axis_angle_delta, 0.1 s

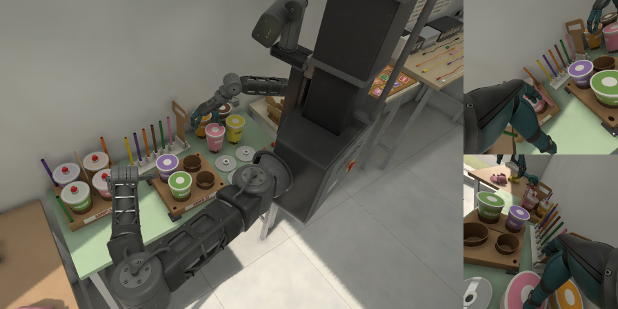R 528 -97 172, 0 0 -100, 58 82 0, 96, tips 15 -12 123, 21 104 125, 4 106 125, -12 107 122. L 451 364 223, 0 0 -100, -94 34 0, 89, tips 14 5 124, 24 -98 126, 6 -99 125, -10 -40 66. Base. Camera -206 662 1151, 41 -53 -74, -75 -66 6

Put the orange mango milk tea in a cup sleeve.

right position: 4.7 -2.9 0.1; rotation: -0.65 -0.62 -0.44 0.2; thumb: 0.0 -0.1 0.0; index: 0.0 0.2 0.0; middle: 0.0 0.0 0.0; ring: 0.0 0.0 0.0
left position: 0.0 0.0 0.0; thumb: 0.0 0.0 0.0; middle: 0.0 0.0 0.0; ring: 0.0 -0.1 -0.1
base: 0.0 0.0 0.0
